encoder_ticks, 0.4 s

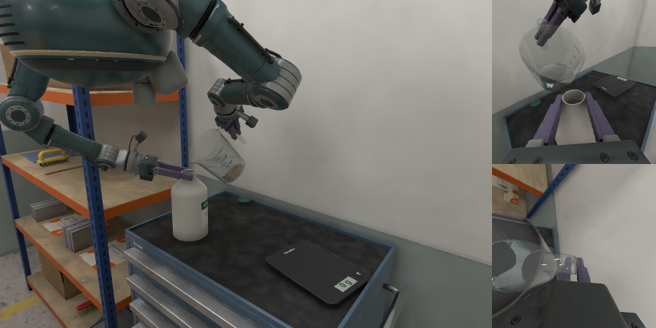R joints 53 26 -85 102 9 -54 6, 433 20 299, 70 40 -60, 70 -21 68, 10. L joints -27 20 -20 92 134 -24 46, 267 59 196, 72 -65 -25, -67 -74 0, 41. Torso joints 940. Camera -296 -614 482, 75 60 -28, 63 -77 2
2651,2338,1082,3213,2150,1432,2114,10,1737,2270,1824,3096,3577,1777,2574,41,940

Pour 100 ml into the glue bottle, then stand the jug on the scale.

2661,2336,1079,3208,2170,1441,2101,0,1739,2271,1823,3095,3576,1779,2575,35,940
